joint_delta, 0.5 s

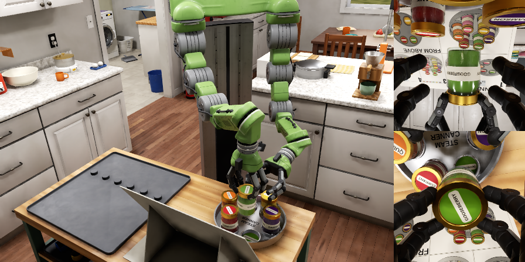R joints -8 40 21 52 119 149 88, 645 -119 208, 0 0 -100, 77 63 0, 44, tips 19 -29 146, 18 31 146, -18 26 146, -18 -24 145. L joints -9 -2 15 87 72 -63 -133, 589 -54 159, 55 -76 -35, 81 58 0, 68, tips 18 42 147, 18 -42 147, -18 -42 147, -18 42 146. Torso joints 826. Base. Camera 1492 -384 883, -88 12 -46, 16 99 -5

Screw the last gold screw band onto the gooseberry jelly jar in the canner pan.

R485551371494631328602485t499534485i507455477m507462482r507536482 L641431513566507492506499t500500500i500500500m500500500r500500500 B500500500
